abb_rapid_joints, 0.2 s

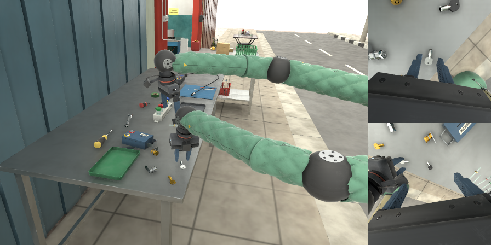R joints 97 36 -92 54 -89 102 -12, 1002 -426 214, -12 -7 -99, 50 -87 0, 110. L joints 85 -10 -89 43 89 -75 -23, 947 -319 43, 6 -22 -97, -97 -26 0, 36. Torso joints 601. Camera 943 612 628, 0 -91 -41, -100 -2 3
T_ROB_R: MoveAbsJ [97.1,35.5,-91.8,53.7,-88.7,102.5,-11.9], vmax, fine, tool0;
T_ROB_R: g_MoveTo 110.0;
T_ROB_L: MoveAbsJ [84.6,-10.4,-88.7,42.8,89.3,-74.8,-22.7], vmax, fine, tool0;
T_ROB_L: g_MoveTo 36.0;
Set_torso [601.3];

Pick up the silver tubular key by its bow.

T_ROB_R: MoveAbsJ [97.1,35.4,-91.8,53.5,-88.8,102.5,-12.0], vmax, fine, tool0;
T_ROB_L: MoveAbsJ [83.2,-6.9,-87.2,48.1,88.6,-69.7,-20.9], vmax, fine, tool0;
